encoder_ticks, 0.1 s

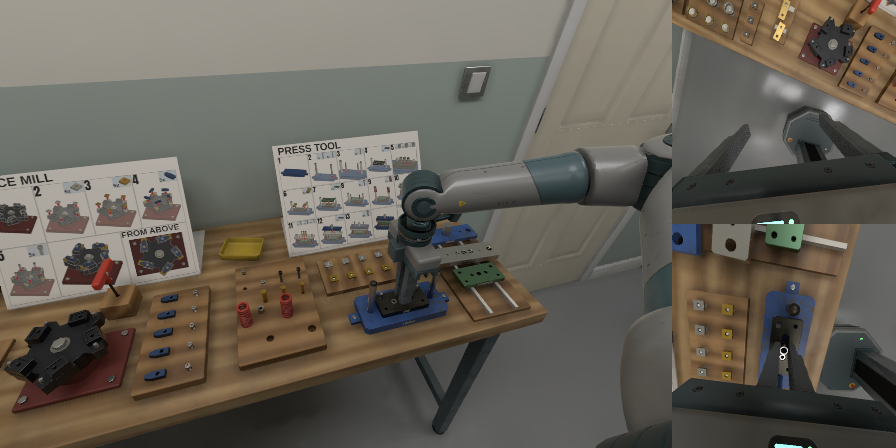R joints 100 63 -112 122 -94 76 -25, 492 -351 873, 0 0 -100, -99 13 0, 14. L joints 110 75 -77 127 -65 112 -98, 391 402 1125, -1 0 -100, 41 -91 0, 128. Torso joints 677. Base. Camera 134 -34 1416, 73 -31 -61, -39 -92 0
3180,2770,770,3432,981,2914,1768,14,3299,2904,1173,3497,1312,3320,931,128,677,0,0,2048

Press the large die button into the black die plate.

3174,2768,769,3430,975,2908,1769,0,3298,2904,1173,3496,1312,3320,931,128,677,0,0,2048
